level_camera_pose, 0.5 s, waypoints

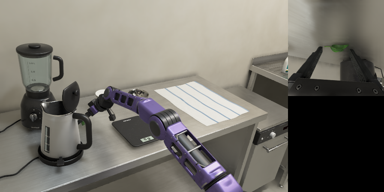R -227 758 1216, -59 75 31, -45 1 -89, 76. Camera 775, 4 45 89, 100 -9 0
R443690554441575531455501411076

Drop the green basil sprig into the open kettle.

R449690539445582516473501404076
